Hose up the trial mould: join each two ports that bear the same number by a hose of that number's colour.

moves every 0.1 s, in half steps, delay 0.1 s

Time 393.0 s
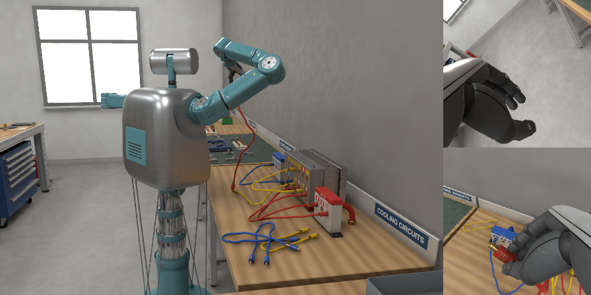C513 R513524663477584550597518514010t514534624i521560625m505559625e548505586 L404598772500600500536500407028t515475624i521432625m504431625e342546728

R491538409500512504500
R521562476
R552582542497502501500
R573592573
R580590566497504501500
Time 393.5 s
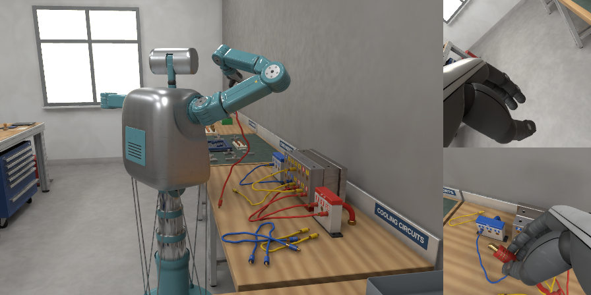C513 R518538655478583552598521508010t514534624i521560625m505559625e552516579 L404598772500600501536500407028t515475624i521432625m504431625e342546728

R585584534497508498500
R592578501495514497500
R607572461493524496500
R617568428490530494500
R615562396487534495500
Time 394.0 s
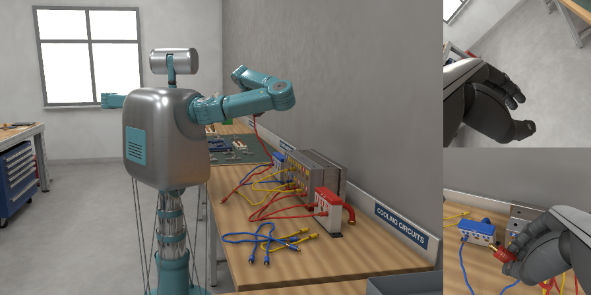C513 R543559657486585550598520494010t514534624i521560625m505559625e553533567 L404598773500600500536500407028t515475624i521432625m504431625e342546728

R606560377486538496500
R591558366485540498500
R577558362485538498500
R558558362485538498500
R542558367484538500500e429522428
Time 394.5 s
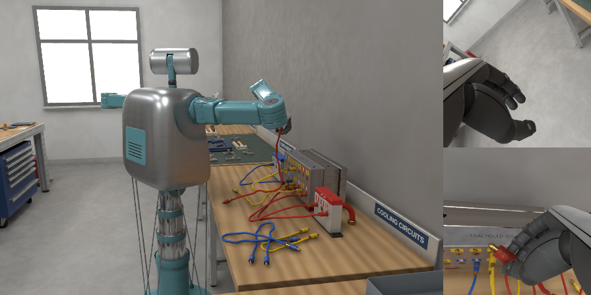C513 R568575623503591541590516460010t514534624i521560625m505559625e536543540 L404598773500600500536500407028t515475624i521432625m504431625e342546728

R527556376485538502500e436518443
R515556384485538502500e443516455
R503556393485538502500
R494558401485538505500
R482558408487538506500
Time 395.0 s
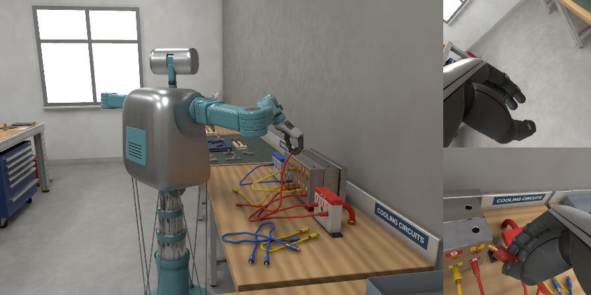C513 R573590592512596527571510430010t514534624i521560625m505559625e520546528 L404598772500600501536500407028t515475624i521432625m504431625e342546728

R477556414487538506500
R466556420488538509500
R465556426488538509500
R487558436490536508500e495504497
R513558450491530507500
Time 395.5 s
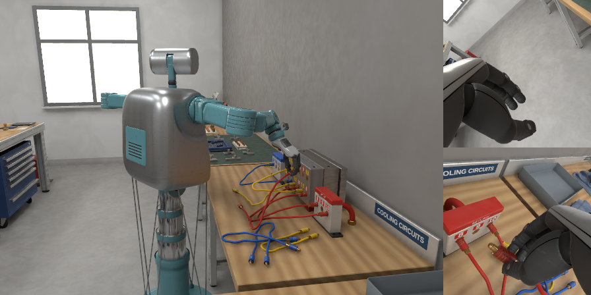C513 R565605569512599512543506410010t514534624i521560625m505559625e513545524 L404598772500600501536500407028t515475624i521432625m504431625e342546728

R527558462494524506500
R526560471495520504500
R522562483498516503500
R519564491499512502500
R516564496499510502500
